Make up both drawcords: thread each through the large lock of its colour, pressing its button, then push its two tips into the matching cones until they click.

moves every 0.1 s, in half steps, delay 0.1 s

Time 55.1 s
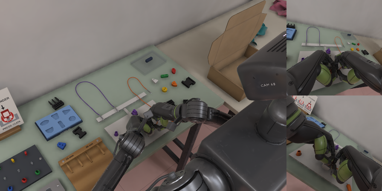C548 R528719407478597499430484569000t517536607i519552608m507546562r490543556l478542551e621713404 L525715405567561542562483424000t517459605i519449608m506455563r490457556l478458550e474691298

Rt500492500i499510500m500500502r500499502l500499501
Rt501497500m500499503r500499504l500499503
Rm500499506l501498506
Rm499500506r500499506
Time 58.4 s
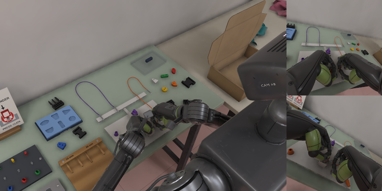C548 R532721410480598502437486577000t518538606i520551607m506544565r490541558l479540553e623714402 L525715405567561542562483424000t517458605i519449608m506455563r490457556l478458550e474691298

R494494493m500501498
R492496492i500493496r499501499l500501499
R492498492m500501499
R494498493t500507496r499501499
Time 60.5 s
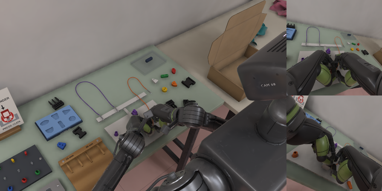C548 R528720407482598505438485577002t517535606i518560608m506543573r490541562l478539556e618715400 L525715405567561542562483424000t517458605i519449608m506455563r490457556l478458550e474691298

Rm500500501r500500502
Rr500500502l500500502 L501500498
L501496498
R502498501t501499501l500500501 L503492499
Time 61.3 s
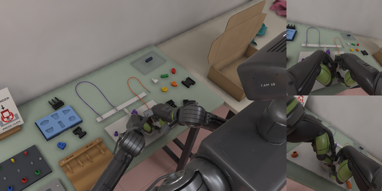C548 R529720408482598505437485577006t518532607i518561608m507543574r490541566l478539559e618714401 L525714405567561542562483424000t517458606i519449608m506455563r490457556l478458550e474690299

R506486502489500506500e507496509 L494502493506500507500
R504490502482500512500e515498505 L494504493504500506500
R505490504477500514500 L494502493505500504500t501495498i501506497m500500499r499500499
R507490505471500516500 L494502493507500505500t501499500i501502499m500500499
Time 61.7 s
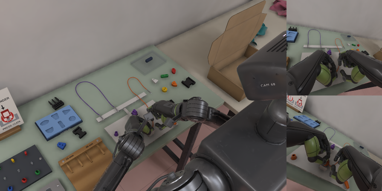C548 R530717408477597497438488578005t518532607i518561608m507543574r490541566l478539559e619714402 L523714404565562544563488423000t517458606i519449608m506455563r490457556l478458550e474690296

R506488502471500518500 L495502491506500507500m500501502r500501502l501501502
R504488502471500516500 L492502492506500507500t501500499m500501504r500501503l501502503
R504490502471500516500 L492502492504498506500i500502498m500501504r500501503l501502503
R505492504471500516500 L492504492504498506500t500499499m500500503r500501502l501501502
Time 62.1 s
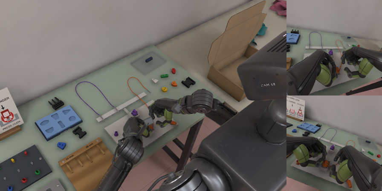C548 R530714408465590474439499579005t518533607i518561608m507543574r490541566l478539559e626714400 L521715402562563547563494423000t517460606i520448608m506456565r490458558l478459553e474690292

R505492504471500516500 L494502493506500507500m500500502r500501502
R504490502473500517500 L494502493507500505500l500500501
R504490502471500518500 L492502492507500505500m500500501l500500501
R506490502471500516500 L492504492504500506500
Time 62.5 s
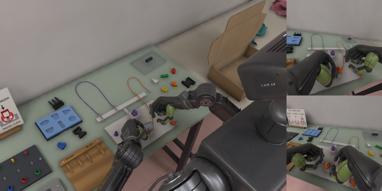C548 R530712408455579458439508579005t518533607i518561608m507543574r490541566l478539559e629715398 L520716401560564549564500423000t517460606i519448608m506456567r490459560l479460554e475690289

R506492502474500515500 L494504493504500506500
R503494503479500513500 L495500496505500504500
R502496501485500509500 L497500497
R502496501491500505500 L499500497502500501500
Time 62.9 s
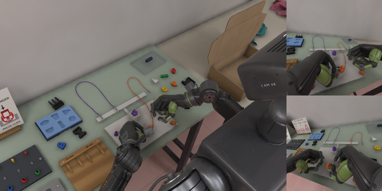C548 R530710408447563443438517576005t518533607i518561608m507543574r490541566l478539559e634715396 L518717399557564551564505423000t517460606i519448608m507456568r490459560l478460555e476690286

Li500501499
hold
hold
R496500494t500505500i501494500 Lt501500499i501501499
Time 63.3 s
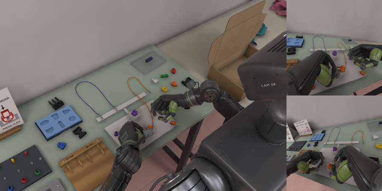C548 R530710408446560441437518576005t518533607i518561608m507543574r490541566l478539559e634715396 L518717399557564552564506423000t517460606i519448608m507456568r490459560l478460555e476690285

R490502489 Lt500504500i500496500m500500502r500500502l501500502
R485504485i501494499 L504500502500504500500t500508501i499490500m500500505r500499503l501501504
R482504481i501494499 L505500504500508500500t500509502i498489501m500500506r500499503l500501504
R482502481 L506502507499512502500t500506501r500500502l500501502
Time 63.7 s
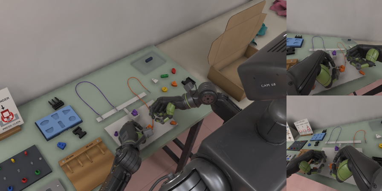C548 R528711406446560441437518576000t518537607i519555608m507543574r490541566l478539559e632715394 L518717399558564550562506422002t517465606i519441608m507456572r490458563l479461558e476690286

R483504484t500502499i500497500 L510504507499514502500i499497500l500500501
R488510488t500504499 L510504507500514500500r500501501
R492514492 L510502507500512500500r500501501
R495514496t500505500 L510502507500508500500
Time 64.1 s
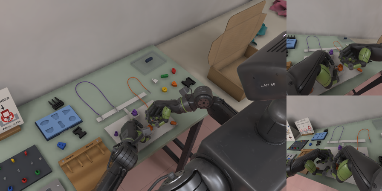C548 R524713402446560441437518576000t518539607i519552608m507543574r490541566l478539559e629717392 L520718401563564544553506415008t517469607i518436608m507456574r490459565l478461559e472686290

R499508497t500502498i501497498m500500499r500500499l500500499 L510502507r500501501
Rm500500497r500500497l501500498 L507500503500502500500
R503500499t500502498l501500497 Lr500500501
Rt500502499m500500497r500500497 Lt500499500
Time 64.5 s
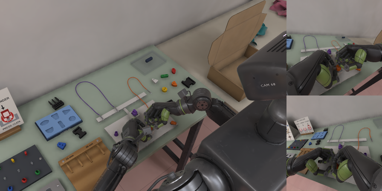C548 R524714402446560441437518576000t518540606i520551608m507543572r490541564l479539558e629717391 L521719402564564542551506414008t517470607i518436608m507456574r490460566l478461559e472687291

Rm500500497l500501498
Rr500501498
R500500500
R500502500
R502504501m500501499
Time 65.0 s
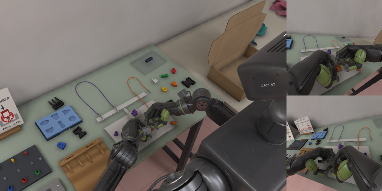C548 R524715402446560441437518576000t518540606i520551608m507543569r490541561l479540555e630717391 L521719402564564542551506414007t517469607i518436608m507456574r490460566l478461559e472687291

R503504499
R502498501
Rt500504498i500496498
Rt501506497i501494497m500500499r500500498l500500498
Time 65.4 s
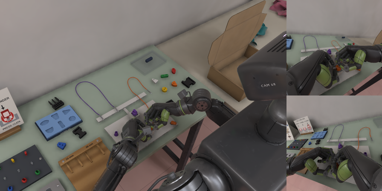C548 R524715402446561441437518576000t518540606i520551607m507544568r490541561l479540555e630717391 L521719402564564542551506414007t517469607i518436608m507456574r490460566l478461559e472687291

Rm500500497r500500497
Ri500495497l500501498
Rm500500497r499501498l500501498
Rt501506497m500501498r499501498l500501498
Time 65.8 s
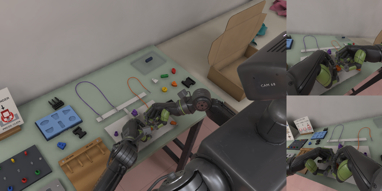C548 R524715402446560441437518576000t518540606i520550607m507544565r490541558l478541553e630717391 L521719402564564542551506414007t517469607i518436608m507456574r490460566l478461559e472687291

Rt501504498i501497498m500500497r500501497l500501498
R503500499t500501499i500499499m500500499r500501499l501500500
Rm500499502r500500502l501499501
Ri500499499m500500504r500499503l501499502
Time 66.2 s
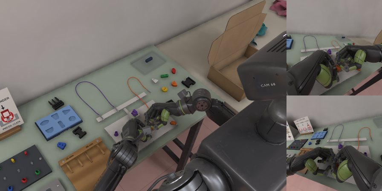C548 R524715402446560441437518576000t518539606i519551607m507545563r490543556l478542551e630717391 L521719402564564542551506414007t517469607i518436608m507456574r490460566l478461559e472687291

Rm500500504r500499503l500499502
R500500500l500499502
hold
Rm500500501
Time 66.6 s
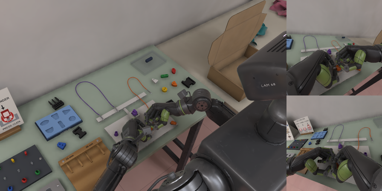C548 R524715402446560441437518576000t517539606i519551607m507544567r490541560l478540554e630717391 L521719402564564542551506414007t517469607i518436608m507456574r490460566l478461559e472687291

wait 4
R503502499
R503504499r500500501
Rt500501499
Rt501503498i501498499
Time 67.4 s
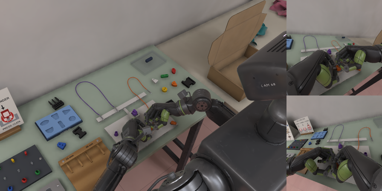C548 R524715402446560442437517576000t517539606i519551607m507544568r490541560l478540554e630717391 L521719402564564542551506414007t517469607i518436608m507456574r490460566l478461559e472687291

Rt501506497i501495498r500500499
Rt501507497i501494497m500500498r500501498l500501498
Rm500500497r500501497
Rl501501498
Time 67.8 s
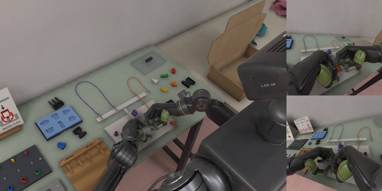C548 R524715402446560442437518576000t518540605i520550607m507544567r490542560l478540554e630717391 L521719402564564542551506414007t517469607i518436608m507456574r490460566l478461559e472687291

Ri501494497m500500497r500501498l500501498 Lt500497500i500503500
Rm500501498 Lt500496500i500504500
Rt500507497r499501498 Li500504500
Lt500498500i500504500
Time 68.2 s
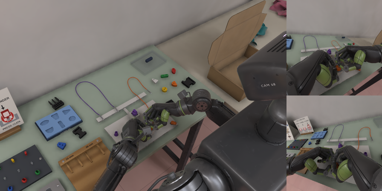C548 R524715402446560441437518576000t519540605i523550607m507545563r490543557l478542551e630717390 L521719402564564542551506414003t517466607i518439608m507456574r490460566l478461559e472687291

Li500504500
Lt500498500i500505500
Lt500503500i500505500
Li500505500
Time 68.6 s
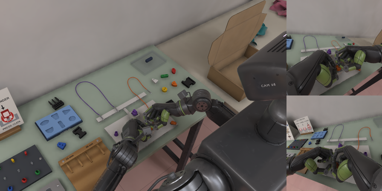C548 R524715402446560441437518576000t519541605i523550607m507545563r489543556l478542551e630717390 L521719402564564542551506414000t517464607i518443608m507456574r490460566l478461559e472687291

Rt500503499i497498499m500501498r500501499l500501499 Lt500500499i500501499
Rt499501500i497500500m500500501r500500501l501500501 Lt501495498i501502498m500500498r500500498l501500499
Rt499500499m500499503r500499502l501499502 Lt501492497i501504497m500500497r500500497l501500497
Rt499501499i499498498m500498504r500498503l501498503 Lt500496501i500501501m500500501r500500501l500500501
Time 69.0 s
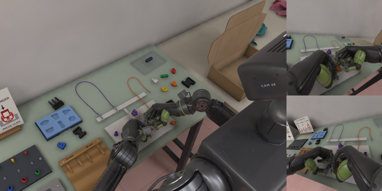C548 R524715402446560441437518576000t518541606i521551608m507546562r490544556l478542551e630717390 L521719402564564542551506414000t517464606i519447607m507456574r490460566l479461559e472687291

Rt500504498i500495497 Lt500499500i500501500m500500501r500500501l500500501
Rt501507497i501493496m499500500l501500500 Lt501497498i501504497m500500499r500500499l500499500
Rm500501498r500501498l500501499 Lt501495496i502507495m500500497r500500497l501500497
Rl500501498 Li501506496m500500497r500500497l501500497
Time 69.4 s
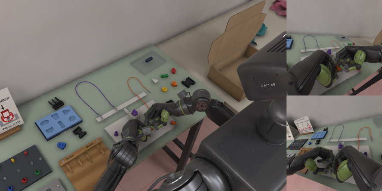C548 R524715402446560441437518576000t518540605i520551607m506544566r490542559l478540553e630717390 L521719402564564542551506414000t518463606i519447608m507456573r490460565l479461559e472687291

Rm500501498r500501498 Lt500494497i500507497m500500497r500500497l501499498
Lm500500497r500500497l501500498
Rm500500499 Li501506497m500500497r500500497l500500498
Lm500500497r500500497l500500498
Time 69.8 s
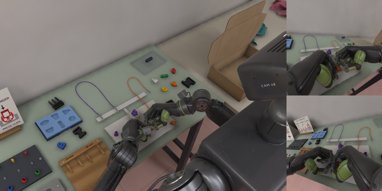C548 R524715402446560441437518576000t518540605i521551607m506545563r490543557l478541551e630717390 L521719402564564542551506414000t518463606i519448608m507456569r490460561l479460555e472687291

Lm500500497r500499497l500500498
Rt500506498i500494497m500500499r500501499l500501499 Lm500500497l500499498
Rt499501500i499499499 L500498500m500500497
Rm500500502r500499501l501499501 L499498497m500499498r500499499l500499499
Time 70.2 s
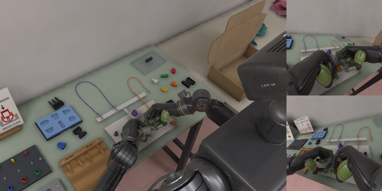C548 R524715402446560441437518576000t519540606i521550608m506545563r490543556l478542551e630717390 L521719402564564542551506414000t518463606i520448608m507456565r490459558l479460553e472687291

Rm500499504r500498503l501499503 L498498495500490500500t501492496i501507496l500499499
Rt500503499i500496498m500499504r500499503l501499503 L497498492500478500500r499499499
Rt500506497i501494496m500500501r500500501 L499498493500478500500
Ri501493496m500500499r500501499l500500499 L500498496500486500500
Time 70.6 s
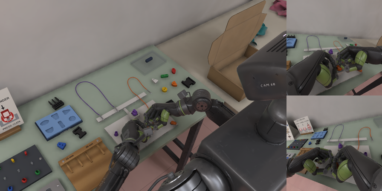C548 R524715402446560441437518576000t518540606i520551608m506544566r490542559l478541553e630717390 L520719401559564548560506420000t518463607i521448608m507455563r490458557l478459551e477691288

Rt500507497m500501498r500501498 L499500497500492500500t500495497i499504497r500499499
Rm500501498r500501498l500501498 Lt500496498i498503498m500500501r500499500
Rm500501498 Lm500500502r500500501l501500501
Rr500500499 Lr500500502
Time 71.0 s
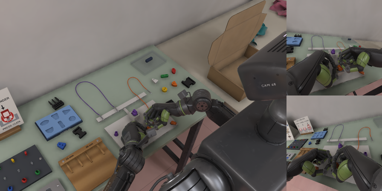C548 R524715402446560441437518576000t518540606i521551608m506545564r490543557l478542552e630717390 L520719400557564551564506423000t518463607i519448608m507455564r490458556l478458551e478693287

L502498501l500501502
Lt500497499i500503499l500500501
Rt500506497m500500499r500500499 Lt500499500i500501500r500500499l500500499
Rt500501499i499498499l500500499 Lt500502500i500498500m500500499
